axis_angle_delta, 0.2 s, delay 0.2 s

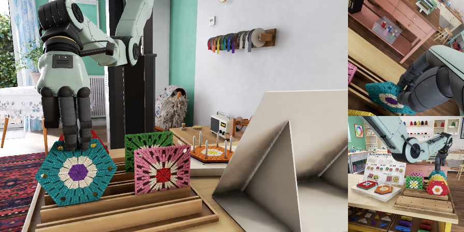R 693 -392 164, 1 -1 -100, 99 -15 1, 1, tips 19 45 149, 31 65 150, 8 66 149, -13 51 68. Camera 1164 -453 304, -85 48 -20, 49 87 2

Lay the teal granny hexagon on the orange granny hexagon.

position: -0.8 2.2 10.4; rotation: -0.59 0.28 0.76 8.0; gripper: 0.0; thumb: 0.2 1.3 -0.5; index: -0.1 -0.7 -0.2; middle: -0.1 -0.4 -0.2; ring: 0.0 0.0 0.0
